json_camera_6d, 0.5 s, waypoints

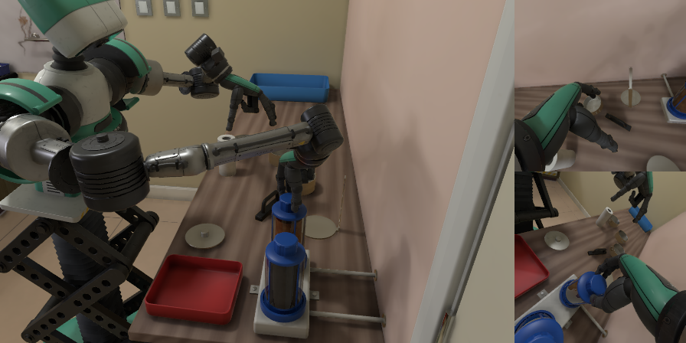R 70 57 829, 1 88 47, -21 -46 86, 39, tips 14 21 124, 26 74 126, 6 75 126, -10 43 56, -22 41 51. L -15 -123 1041, 11 98 17, -95 15 -28, 96, tips 15 12 123, 23 -106 124, 6 -106 125, -10 -40 66, -21 -39 60. Base. Camera 656, 0 -88 -48
{"right": {"position": [0.070, 0.057, 0.829], "rotation": [-0.978, 0.105, -0.181, -0.209, -0.457, 0.865], "gripper": 0.039, "thumb": [0.014, 0.021, 0.124], "index": [0.026, 0.074, 0.126], "middle": [0.006, 0.075, 0.126], "ring": [-0.010, 0.043, 0.056], "little": [-0.022, 0.041, 0.051]}, "left": {"position": [-0.015, -0.123, 1.041], "rotation": [0.301, 0.134, -0.944, -0.948, 0.152, -0.280], "gripper": 0.096, "thumb": [0.015, 0.012, 0.123], "index": [0.023, -0.106, 0.124], "middle": [0.006, -0.106, 0.125], "ring": [-0.010, -0.040, 0.066], "little": [-0.021, -0.039, 0.060]}, "base": [0.000, 0.000, 0.000]}

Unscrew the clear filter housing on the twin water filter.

{"right": {"position": [0.069, 0.055, 0.829], "rotation": [-0.696, -0.346, 0.629, 0.718, -0.331, 0.612], "gripper": 0.052, "thumb": [0.014, 0.013, 0.124], "index": [0.023, 0.082, 0.125], "middle": [0.006, 0.080, 0.125], "ring": [-0.010, 0.041, 0.061], "little": [-0.022, 0.039, 0.056]}, "left": {"position": [-0.016, -0.123, 1.040], "rotation": [0.301, 0.135, -0.944, -0.948, 0.153, -0.280], "gripper": 0.096, "thumb": [0.015, 0.012, 0.123], "index": [0.023, -0.106, 0.124], "middle": [0.006, -0.106, 0.125], "ring": [-0.010, -0.040, 0.067], "little": [-0.021, -0.039, 0.060]}, "base": [0.000, 0.000, 0.000]}
